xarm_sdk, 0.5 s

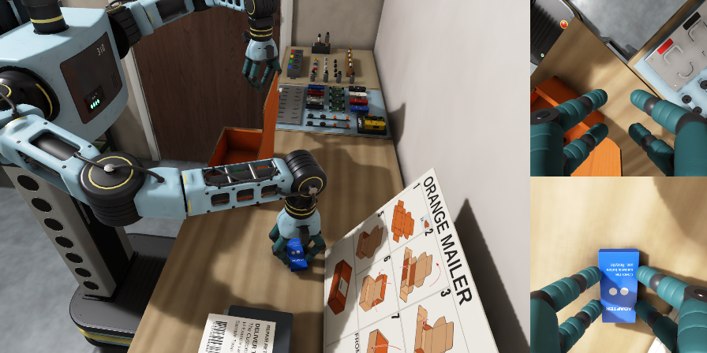R 611 -229 19, 0 0 -100, 96 29 0, 30, tips 19 -23 131, 19 23 131, -19 23 131, -19 -23 131. L 469 240 171, 0 0 -100, 73 68 0, 20, tips 18 18 131, 19 -18 131, -19 -18 131, -19 18 131. Base. Camera 608 -689 634, -10 74 -66, 99 14 0
right.set_servo_cartesian([610.8, -228.9, 18.9, -180.0, -0.1, 106.7])
right.set_gripper_position(230)
right.move_thumb(18.5, -22.9, 130.5)
right.move_index(18.6, 23.5, 131.0)
right.move_middle(-18.6, 23.2, 130.6)
right.move_ring(-18.6, -23.3, 130.8)
left.set_servo_cartesian([469.3, 239.8, 171.4, -179.9, 0.3, 132.8])
left.set_gripper_position(152)
left.move_thumb(18.5, 18.1, 131.2)
left.move_index(18.6, -18.0, 131.2)
left.move_middle(-18.6, -17.9, 130.8)
left.move_ring(-18.6, 17.9, 131.0)
base.move(0.0, 0.0, 0.0)

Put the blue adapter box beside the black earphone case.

right.set_servo_cartesian([556.3, -238.9, 62.4, -179.9, -0.1, 115.3])
right.set_gripper_position(116)
right.move_thumb(18.5, -14.1, 128.0)
right.move_index(18.6, 9.5, 127.1)
right.move_middle(-18.6, 9.7, 126.7)
right.move_ring(-18.6, -9.7, 126.9)
left.set_servo_cartesian([469.8, 239.8, 171.6, -179.9, 0.2, 132.8])
left.set_gripper_position(150)
left.move_thumb(18.5, 17.8, 131.1)
left.move_index(18.6, -17.7, 130.6)
left.move_ring(-18.6, 17.8, 131.5)
